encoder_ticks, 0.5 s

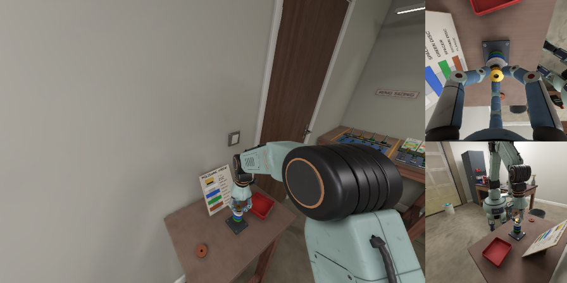R joints -6 26 94 -1 52 -172, 509 51 128, 0 0 -100, -100 4 0, 22, tips 0 -19 146, 17 10 147, -16 8 146. Torso joints 282. Base. Camera 64 204 702, 89 -6 -45, -7 -100 0
1985,2342,3120,2041,2643,96,22,0,-19,146,17,10,147,-16,8,146,282,0,0,2048

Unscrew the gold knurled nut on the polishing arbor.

1985,2342,3120,2040,2643,207,28,0,-23,146,19,12,147,-19,10,146,282,0,0,2048
